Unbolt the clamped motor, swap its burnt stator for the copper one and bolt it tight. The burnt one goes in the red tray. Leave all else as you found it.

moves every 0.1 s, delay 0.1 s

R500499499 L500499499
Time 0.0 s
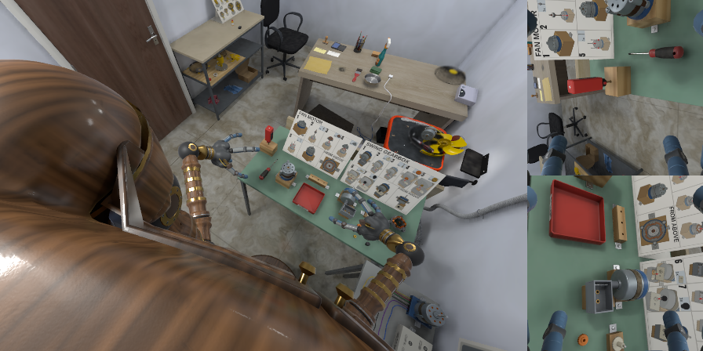C561 R605724328467556576592502539195t500390679i609500679m500609679r391500679e548674209 L472707396570562536514537408196t500610679i610500679m500390679r390500679e449675270

B503500502
B512500506
B524500511
B534500516
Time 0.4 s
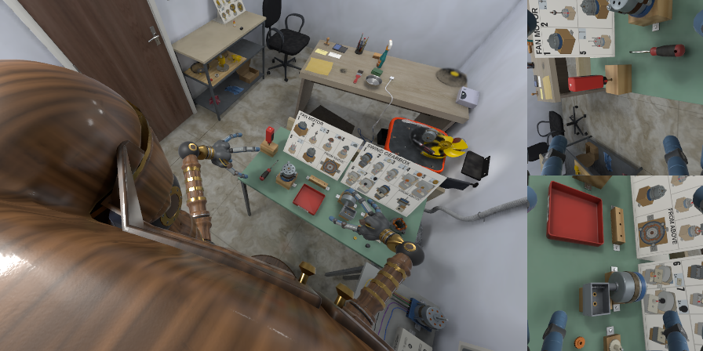C561 R605723329467556576592502539195t500390679i609500679m500609679r391500679e548675210 L473707397570562536514537408196t500610679i610500679m500390679r390500679e449675271

B541501519
B546501522
B547501522
B544501521
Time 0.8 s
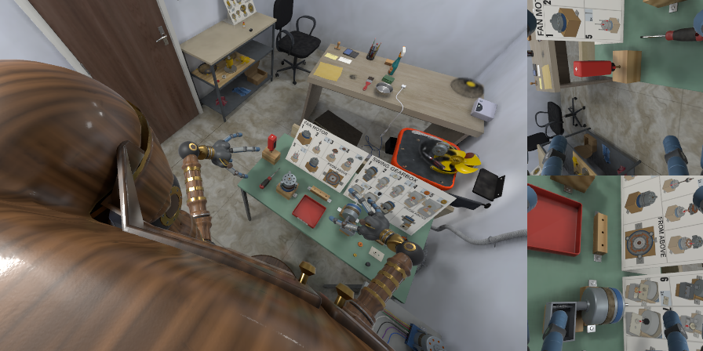C561 R605724328467557575592502539195t500390679i609500679m500609679r391500679e546674206 L472708396570562536514537408196t500610679i610500679m500390679r390500679e447675268

B538501518
B530500515
B519500510
B508500504
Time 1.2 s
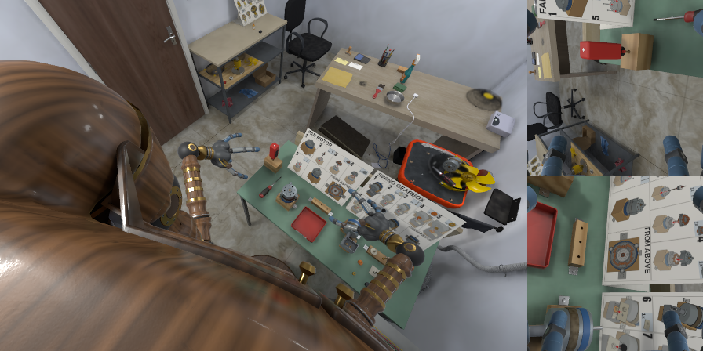C561 R604724326467557575592502539195t500390679i609500679m500609679r391500679e546674206 L471708394570562535514536408196t500610679i610500679m500390679r390500679e448675267

hold
hold
hold
hold
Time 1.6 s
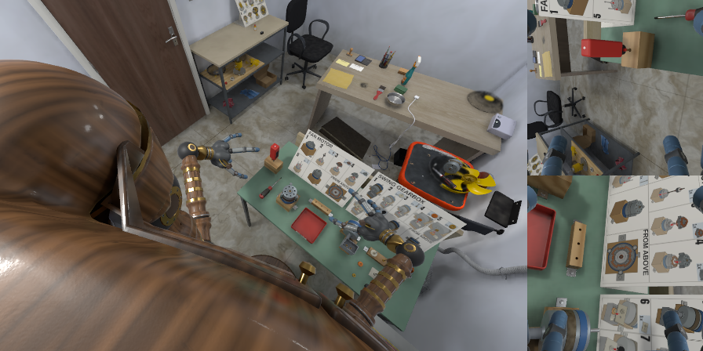C561 R605724327467556576592502539195t500390679i609500679m500609679r391500679e548674209 L472707395570562536514537408196t500610679i610500679m500390679r390500679e449675270

hold
hold
hold
R499499497
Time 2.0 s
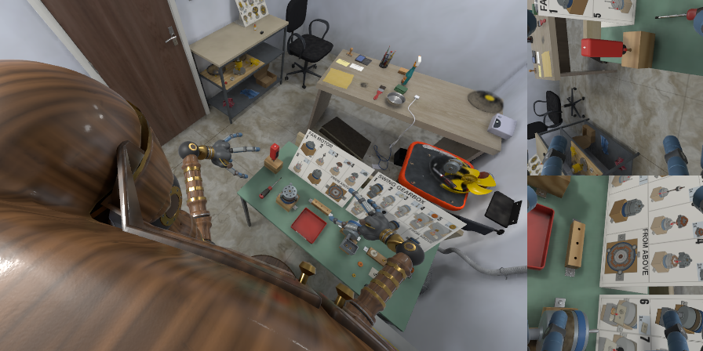C561 R605724328467557575592502539195t500390679i609500679m500609679r391500679e548674208 L472708396570562536514537408196t500610679i610500679m500390679r390500679e449675270

hold
R499498499500499499500t500503500i498500500m500498500r502500500 L500499499501501501500t500497500i497500500m500503500r503500500
R496495499501495497500t500508500i492500500m500492500r508500500 L505499502503504504500t500492500i491500500m500509500r509500500
R492492499502489493500t500512500i488500500m500488500r512500500 L510498506506508508500t500488500i488500500m500512500r512500500
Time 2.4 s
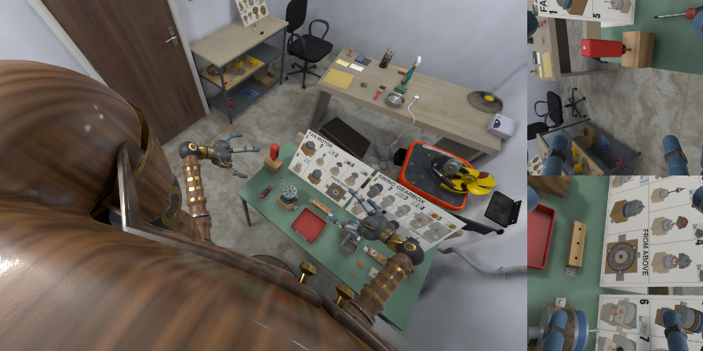C561 R604723328466557575591501541195t500392679i608500679m500608679r392500679e548674209 L472708396569563535513538408196t500608679i608500679m500392679r392500679e449675271

R486488499504481488500t500510500i489500500m500489500r511500500 L515497510510513514500t500490500i489500500m500511500r511500500
R480483498505474485500t500507500i489500500m500489500r511500500 L519497513512518518500t500492500i489500500m500511500r511500500
R476479497507469484500t500505500i489500500m500489500r511500500 L523497515514522521500t500495500i489500500m500511500r511500500
R475477497510466484500t500505500i489500500m500489500r511500500 L524496516514526523500t500495500i489500500m500511500r511500500
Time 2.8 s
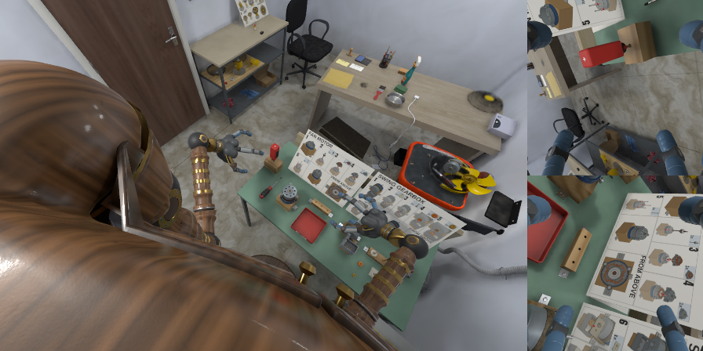C561 R597718327455560566573481566168t500405679i593500679m500593679r407500679e550675210 L479707401562572531482551416167t500594679i592500679m500408679r408500679e450675276

R474476498512465485500t500506500i489500500m500489500r511500500 L525496517513528523500t500494500i489500500m500511500r511500500
R474477498512465486500t500507500i489500500m500489500r511500500 L526496517512529523500t500492500i489500500m500511500r511500500
R476479498512468489500t500508500i489500500m500489500r511500500 L526496517511530522500t500492500i489500500m500511500r512500500
R479481498511472492500t500509500i489500500m500489500r511500500 L526496517509531521500t500491500i488500500m500512500r512500500
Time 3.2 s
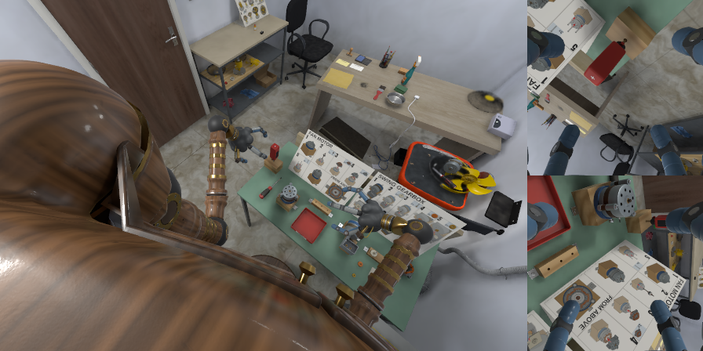C561 R585708326440562550525455586146t500413679i579500679m500579679r421500679e556675214 L490707408546586523433551446145t500586679i579500679m500421679r421500679e455674290

R484486498509479495500t500509500i490500500m500490500r510500500 L526496517508532520500t500491500i488500500m500512500r512500500
R490491498506486497500t500509500i495500500m500495500r505500500 L526497517506532519500t500491500i488500500m500512500r512500500
R495496498503493499500t500509500i497500500m500497500r503500500 L526497517505533519500t500491500i488500500m500512500r512500500
Rt500509500 L526496517503534518500t500491500i488500500m500512500r512500500
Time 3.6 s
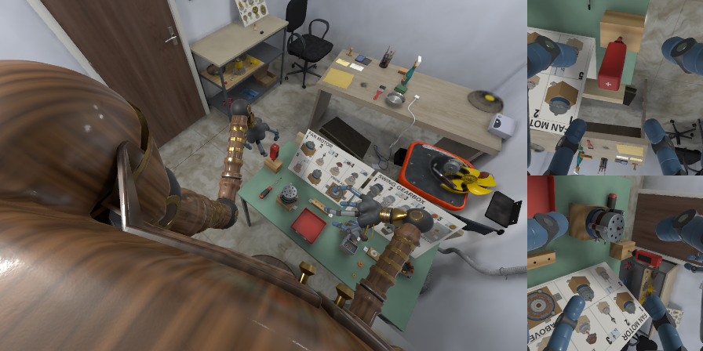C561 R579703325432562539497444583125t500425679i569500679m500569679r431500679e560675217 L500706416529595514405530493120t500575679i564500679m500436679r436500679e463671305

Rt500505499i487500498m500487498r513500498 L525496517501535517500t500489500i488500500m500512500r512500500
Rt500501500i499500500m500499500r501500500 L525496517500534515500t500488500i487500500m500513500r512500500
Rt500501500i502500500m500502500r498500500 L522497515499531513500t500488500i487500500m500513500r513500500
L519497512498526511500t500487500i488500500m500512500r512500500
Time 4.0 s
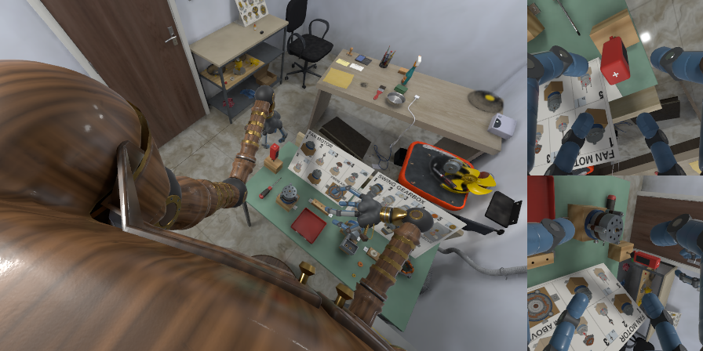C561 R578703324432562539497444583113t500431679i564500679m500564679r436500679e560675218 L511705424510599505410507544091t500561679i550500679m500450679r450500679e470663322

L514498508498519507500t500487500i494500500m500506500r506500500
R499499498 L509498504498512504500t500487500i496500500m500504500r504500500
L504498501499506502500t500497499i494500498m500506498r506500498
Lt500489495i480500492m500520492r520500492
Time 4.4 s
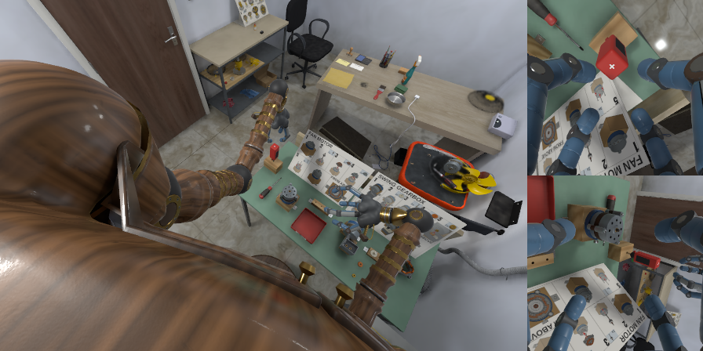C561 R578703324432562539497444583116t500432679i567500679m500567679r433500679e559675217 L516705427500600499424500565066t500545679i541500679m500459679r459500679e475657332

Lt500495500i501500500m500499500r500500499
Lt500491498i491500497m500509497r509500497
Lt500504502i510500504m500490504r490500504
Lt500501501i503500501m500497501r497500502
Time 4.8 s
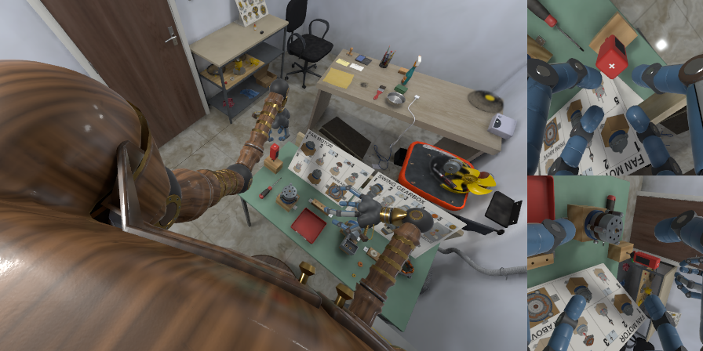C561 R578703324432562539497444583116t500432679i567500679m500567679r433500679e560675217 L516705427500600500425500566049t500537677i531500676m500469676r469500676e475656333

Lt500502502i508500503m500492503r491500503
Lt500500501
L500498498
hold
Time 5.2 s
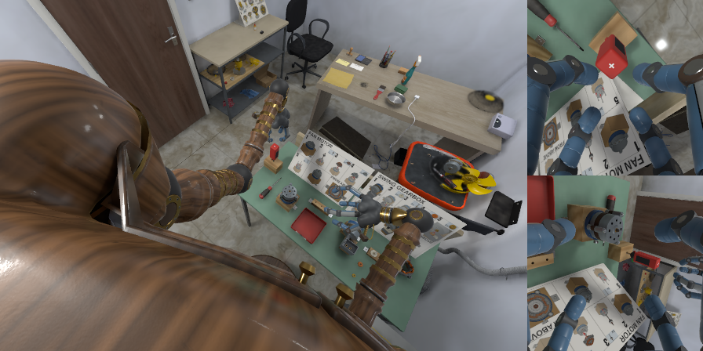C561 R578703324432562539497444583116t500432679i567500679m500567679r433500679e560675217 L516705427500600500425500566059t500540679i538500679m500461679r461500679e475656333

Li501500500m500499500
hold
R500502499 L499503499
R500507498 L500510498
R499511497 L500515497
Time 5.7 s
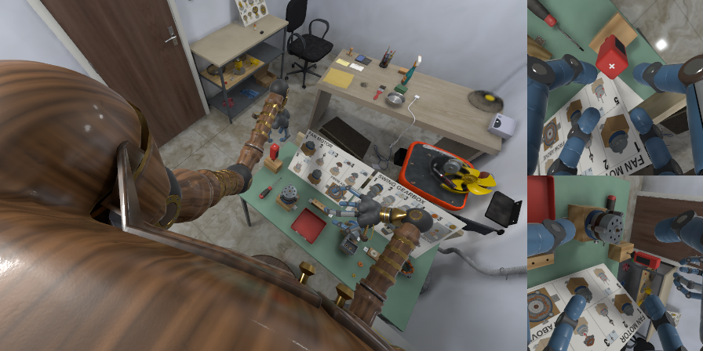C561 R578704324432562539497444583116t500432679i567500679m500567679r433500679e560675217 L516706427500600500424500566060t500540679i540500679m500460679r460500679e475656333

R499513497 L500517497
R500512497 L500519497
R500510497 L500519496
R499507498 L500517497501501500500
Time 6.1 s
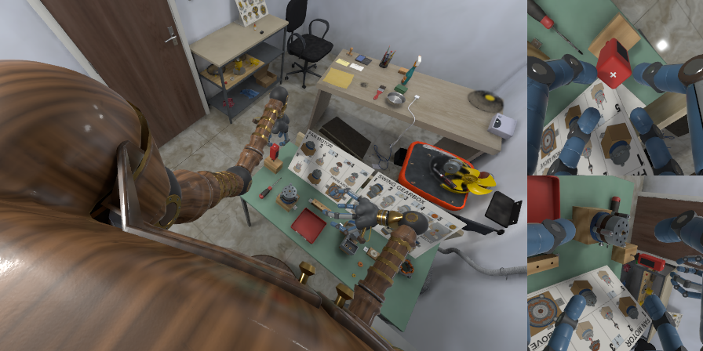C561 R578709324431561539497444583116t500432679i567500679m500567679r433500679e559675217 L516714426500600499425500566060t500540679i540500679m500460679r460500679e475657332

L500515497
L500510498
hold
hold
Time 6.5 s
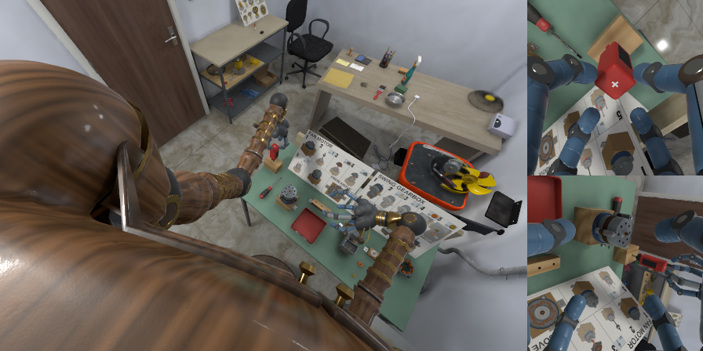C561 R578711323432561539497444583116t500432679i567500679m500567679r433500679e558675216 L516720426500600500425500566060t500540679i540500679m500460679r460500679e474658330

hold
hold
L499499499
R500499498
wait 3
L500507498
L501516498
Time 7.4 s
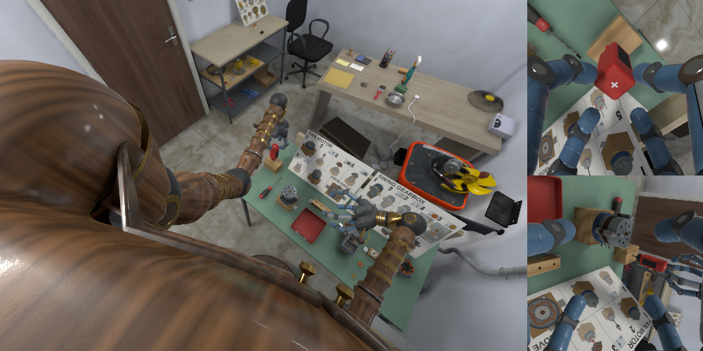C561 R578711323432562539497444583116t500432679i567500679m500567679r433500679e558675216 L516720426500600500425500566060t500540679i540500679m500460679r460500679e474658330

L501522498
L500525499
L499527499
L499526499
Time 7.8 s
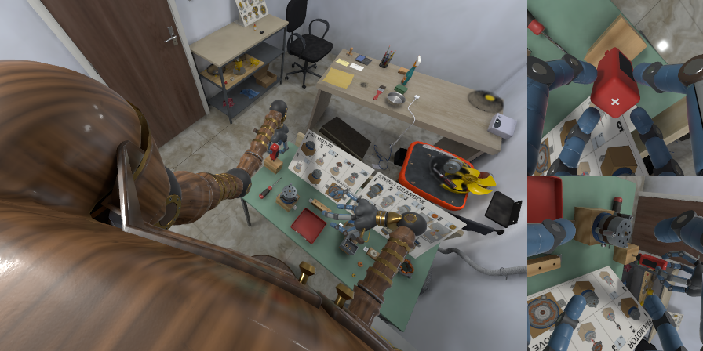C561 R578711323432562539497444583116t500432679i567500679m500567679r433500679e558675216 L516731426499600500425500566060t500540679i540500679m500460679r460500679e474658330

L500521498
L500515498
L500507499
hold
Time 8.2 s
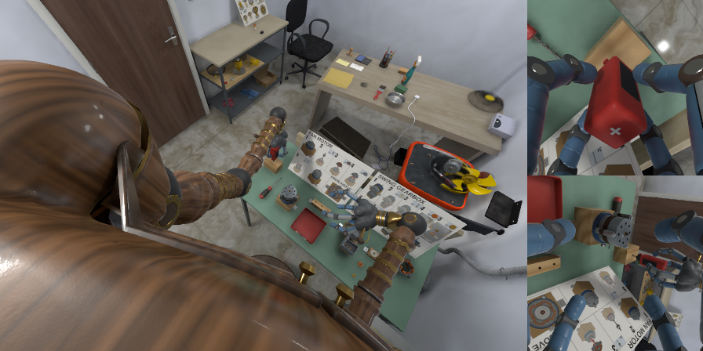C561 R578711323432562539497444583116t500432679i567500679m500567679r433500679e558675216 L516740426500600500425500566060t500540679i540500679m500460679r460500679e474658330

hold
L499499498t500497500i497500500m500503500r502500500
Lt500495500i495500500m500505500r505500500
Lt500495500i495500500m500505500
Lt500495500i495500500m500505500r505500500
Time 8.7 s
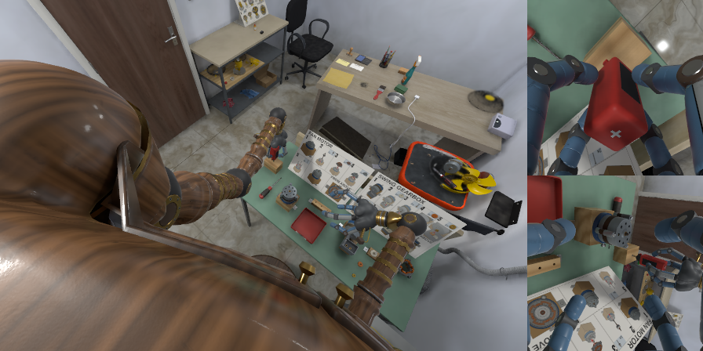C561 R578711323432562539497444583116t500432679i567500679m500567679r433500679e558675216 L516740426500600500425500566055t500537679i537500679m500463679r462500679e474658330

Lt500495500i495500500m500505500r505500500
Lt500495500i495500500m500505500r505500500
Lt500495500i494500500m500506500r505500500
Lt500495500i494500500m500506500r505500500
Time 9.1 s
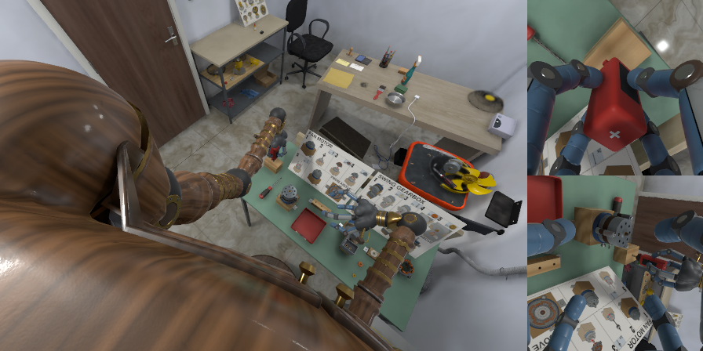C561 R578711323432562539497444583116t500432679i567500679m500567679r433500679e558675216 L516740426500600500425500566043t500531679i532500679m500469679r468500679e474658330

Lt500500499i500500499m500506500r505500500
Lt500501499m500501499r505500500
Lt500491497i488500495m500511495r509500496
Lt500479491i471500486m500526486r523499487
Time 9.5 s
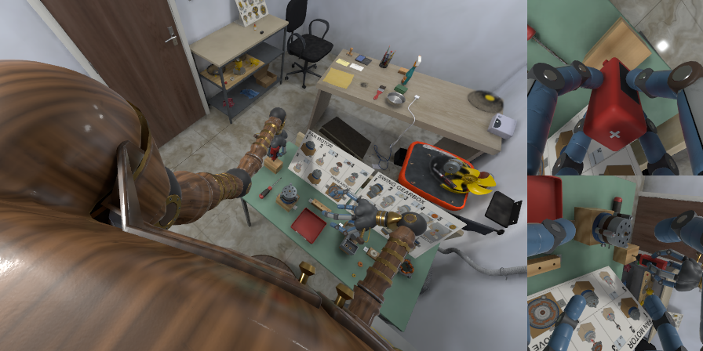C561 R578711323432562539497444583116t500432679i567500679m500567679r433500679e558675216 L516740426500600500425500566040t500531679i531500679m500472680r472500680e474658330

Lt500474487i464500480m500533480r530500481
Lm500533480r530500481
Lt500477487
L500498499500500499500
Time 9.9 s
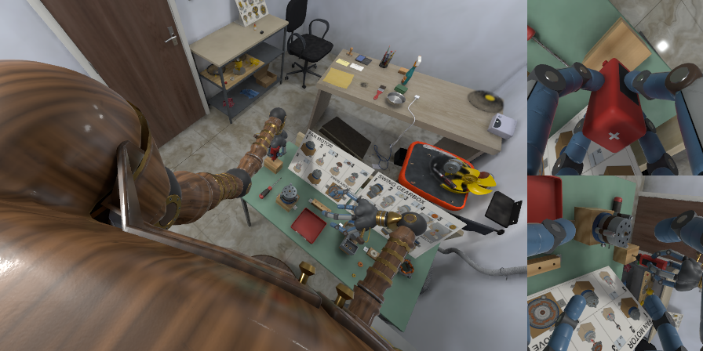C561 R578711323432562539497444583116t500432679i567500679m500567679r433500679e558675216 L516740426500600500425500566035t500527679i529499679m500472679r474500678e474658330

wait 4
L500497499
hold
Lt500476486i465502479m501535478r532500479
Lt500477487i467502481m501533480r530500481
hold
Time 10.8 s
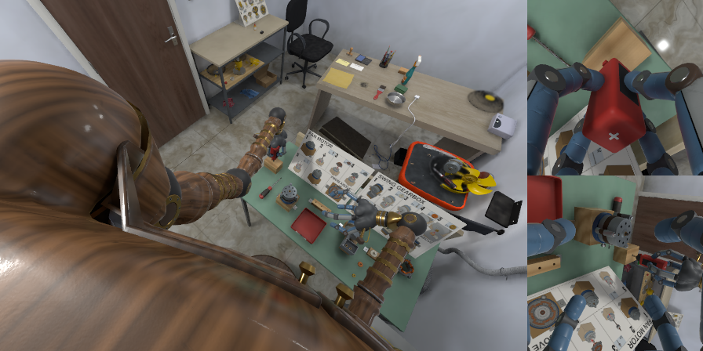C561 R578711323432562539497444583116t500432679i567500679m500567679r433500679e558675216 L516740425500600500425500566035t500527679i529499679m500472679r474500678e474658330

L500496499
L500489499
L501480498t500474485i463502477m501537476r534501478
L501472498t500472483i459502474m501541472r537501474
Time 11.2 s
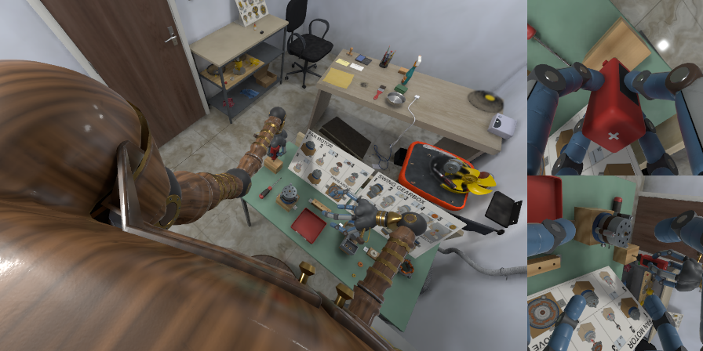C561 R578711323432562539497444583116t500432679i567500679m500567679r433500679e558675216 L516738426500600500425500566035t500527679i529499679m500472679r474500678e474659330

L500465498t500469480i456502469m501544468r541501470
L500462498i456502470
L500461499m501544469
L500456499r540501471
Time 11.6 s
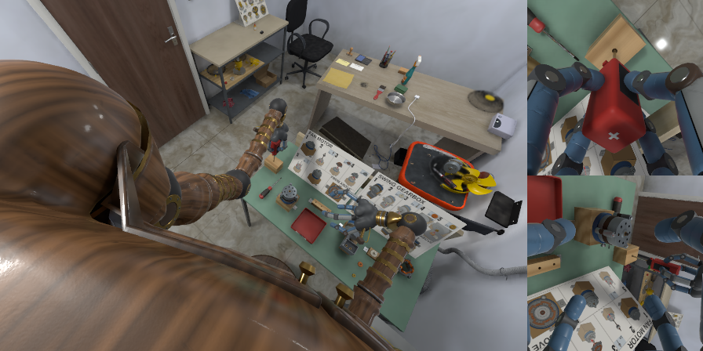C561 R578711323431562539497444583116t500432679i567500679m500567679r433500679e558675216 L517725425500600501425500566035t500527679i529499679m500473679r474500678e474659329

L500451497
L500450491
L501454484
L502471484
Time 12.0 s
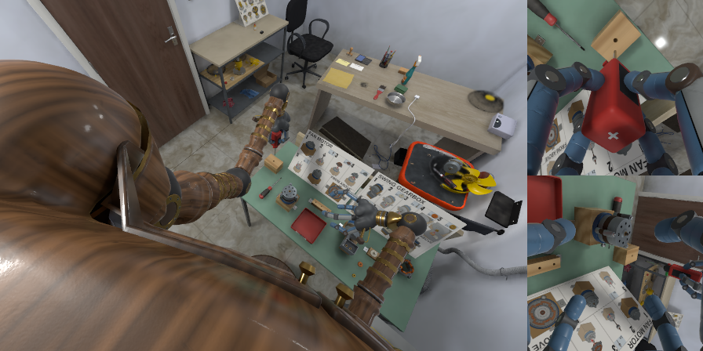C561 R578711323431562539497444583116t500432679i567500679m500567679r433500679e558675216 L517705424501600501425500566035t500527679i529499679m500473679r474500678e474658330

L501488487
L500497490
L500497491
L501497491
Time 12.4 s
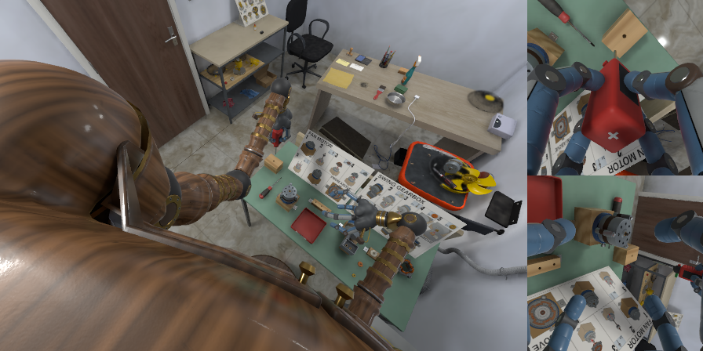C561 R578711323432562539497444583116t500432679i567500679m500567679r433500679e558675216 L517698419501600501425500566035t500527679i529500679m500473679r474500678e474659328

L501496490
L500495490e496501500
L500495490e490500503
L501497491e486500505
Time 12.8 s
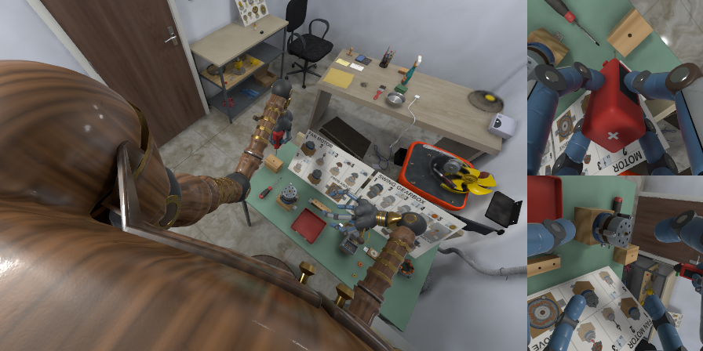C561 R578711323432562539497444583116t500432679i567500679m500567679r433500679e558675216 L518697415500600500425500566035t500527679i529499679m500473679r474500678e473661326

L502495493e480498510
L502495492e473496514
L500497487e470496512
L500499479e472499504
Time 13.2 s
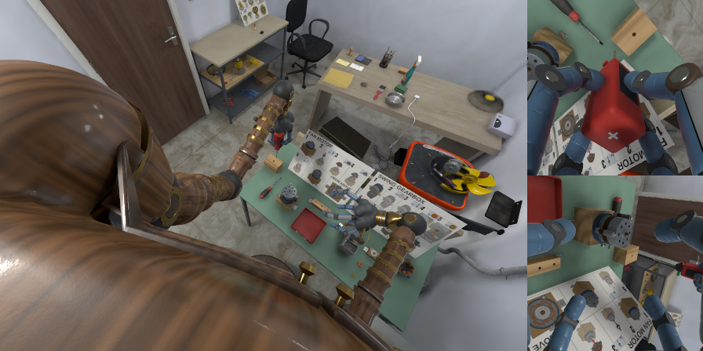C561 R578711323432561539497444583116t500432679i567500679m500567679r433500679e558675216 L519695412500600501425500566035t500527679i529500679m500473679r474500678e464660329

L501499472e473500501
L503498468e474500501
R500499498 L504498464e474499501
L505498458e473499500
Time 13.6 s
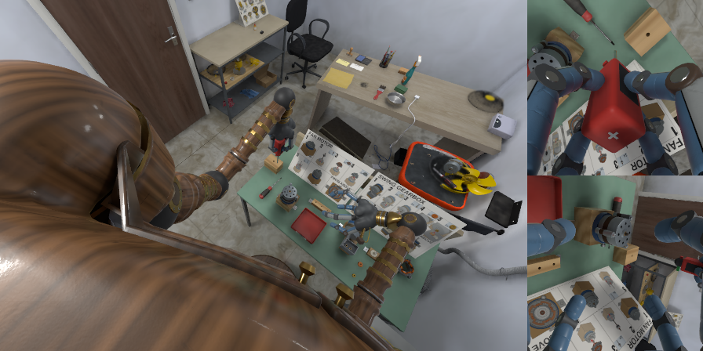C561 R578711323432562539497444583116t500432679i567500679m500567679r433500679e558675216 L520696399500600501425499566035t500527679i529500679m500473679r474500678e449661328

L505499453e473499498
L505499449e475499497
L505499447e478498497
L505498448e482498498
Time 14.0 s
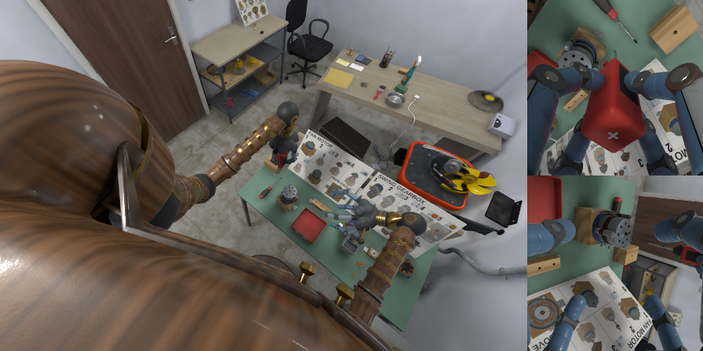C561 R578711323431561539497444583116t500432679i567500679m500567679r433500679e559675216 L522696382500600502425499566035t500527679i529500679m500473679r474500678e440662326

L505499452e485497502
L505501461e486493508
L503505472e486489514
L501509485e487488516
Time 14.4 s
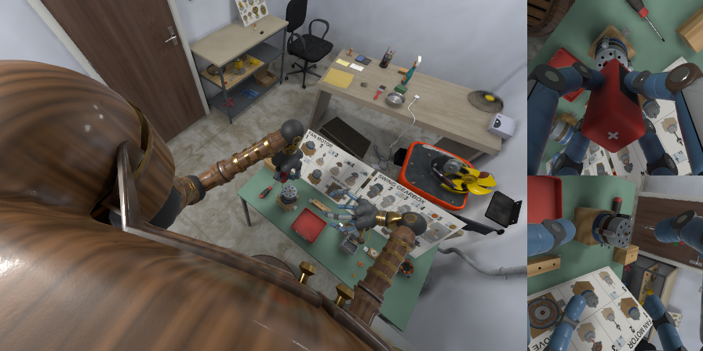C561 R578710324431561539497444583116t500432679i567500679m500567679r433500679e559675217 L524697362501600502425499566035t500527679i529500679m500473679r474500678e432661325

L500510495e491490515
Le496494509
L500499499499500500500
hold
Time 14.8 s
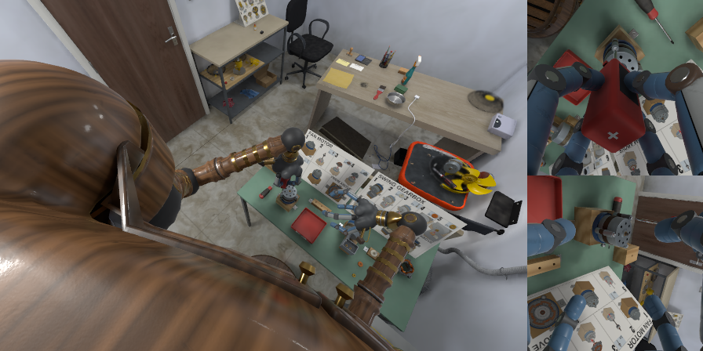C561 R578710323432562539497444583116t500432679i567500679m500567679r433500679e559675216 L525700358500600500425500566035t500527679i529500679m500473679r474500678e428657330

hold
hold
hold
L499500499
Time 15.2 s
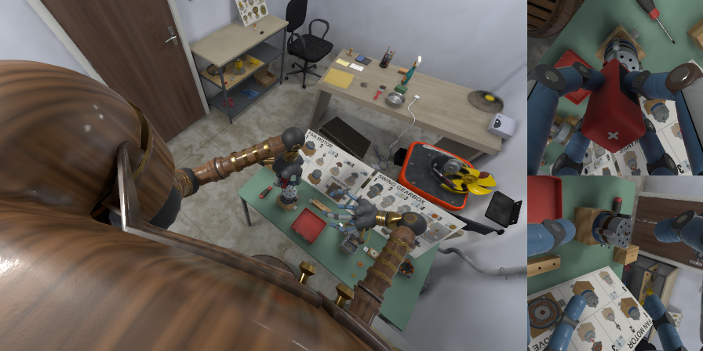C561 R578710323432562539497444583116t500432679i567500679m500567679r433500679e559675217 L524700358500600500425500566035t500527679i529500679m500473679r474500678e428657330

hold
Lt501469481i456501470r540502471
hold
Lt501469481
Lt501469481
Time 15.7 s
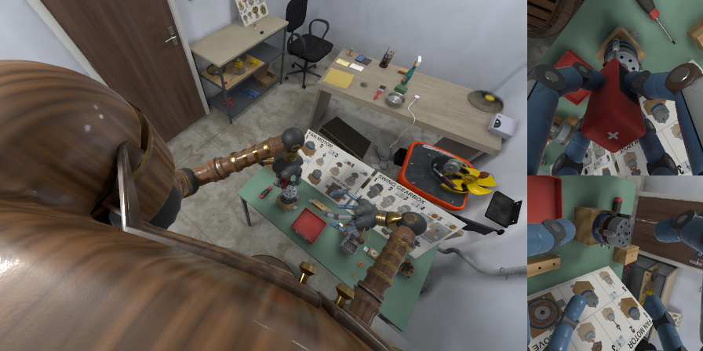C561 R578710323432562539497444583116t500432679i567500679m500567679r433500679e559675217 L524701358500600500425500566035t500527679i529499679m500473679r474500678e427657330

L500500500t501469481e500497505
L500501500t501469481e499493510
L499501502499500500500t501469481e498492512
L499502501t501469481e497492511
L500502499500500500500t501469481i455501470e497492511
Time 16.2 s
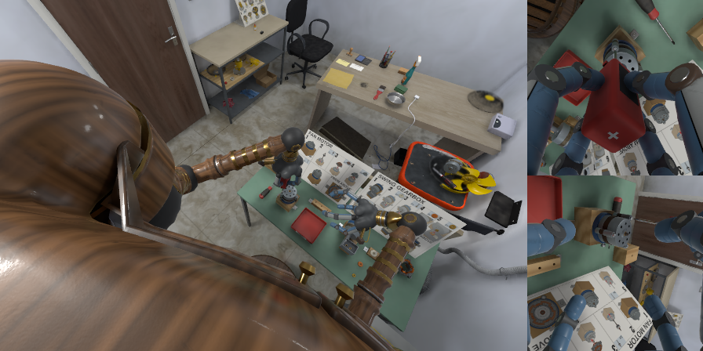C561 R578711324432562539497444583116t500432679i567500679m500567679r433500679e559675217 L524702359500600499425500566035t500527679i529499679m500473679r474500678e426655333

L500502497t501469481e497492511
L500502497t501469481e497492510
L500501499t501469481e498492510
Lt501469481e499495507
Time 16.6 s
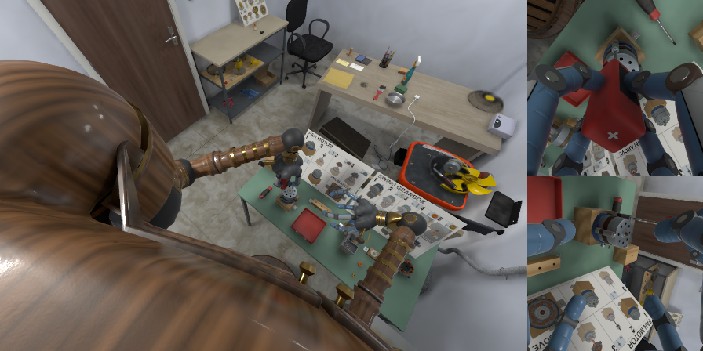C561 R578711323432562539497444583116t500432679i567500679m500567679r433500679e559675216 L524703359500600500425500566035t500527679i529499679m500473679r474500678e424652337

Lt501469481r540502472
Lt501469481
Lt501469481
Lt502469481
L500501498t502469481
L500503498t502469481
